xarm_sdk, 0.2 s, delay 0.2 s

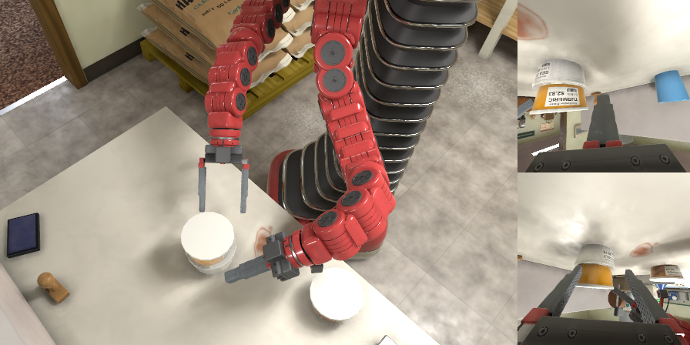R 350 547 77, -2 80 -60, -100 -2 0, 80. L 314 712 89, 83 18 -52, -21 98 0, 0. Camera 246 1049 936, 3 -57 -82, -100 -6 1
right.set_servo_cartesian([349.8, 546.8, 77.5, -179.8, 53.0, -88.5])
right.set_gripper_position(849)
left.set_servo_cartesian([313.9, 711.9, 88.9, 179.8, 58.4, -168.0])
left.set_gripper_position(0)

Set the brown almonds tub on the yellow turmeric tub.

right.set_servo_cartesian([291.8, 542.4, 79.8, -179.8, 54.5, -82.4])
left.set_servo_cartesian([204.4, 733.9, 95.5, 180.2, 58.7, -152.4])
